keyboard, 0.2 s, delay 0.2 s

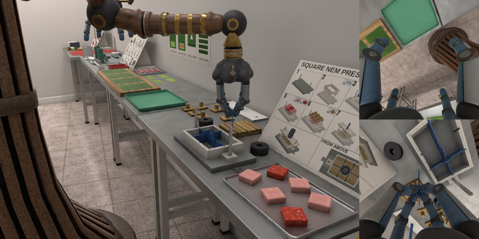R 171 323 978, 2 100 0, -59 1 81, 6, tips 0 -13 177, 12 0 178, 0 13 177, -12 -1 177. L -319 99 1430, 0 100 0, 63 0 -77, 195, tips 0 110 179, 110 0 179, 0 -110 179, -110 0 179. Base. Camera 424, -1 34 94, 100 2 0

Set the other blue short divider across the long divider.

R> a11 r4 s18 e9 x6
